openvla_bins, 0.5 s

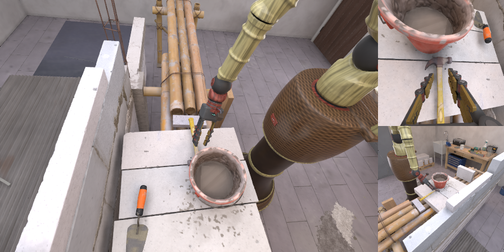R 56 71 868, -28 88 40, -92 -12 -38, 41. Camera 901, 12 -57 -82

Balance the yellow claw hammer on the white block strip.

120 158 149 127 128 128 80
